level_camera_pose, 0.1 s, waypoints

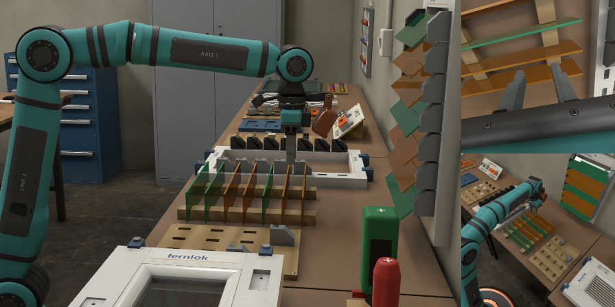R 143 368 1342, 0 100 1, 14 -1 99, 38. Base. Camera 483, 0 26 97, 100 1 0
R536592585500600501514499599038 B500500500

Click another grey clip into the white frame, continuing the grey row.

R530592569500600500515500599038 B501500500
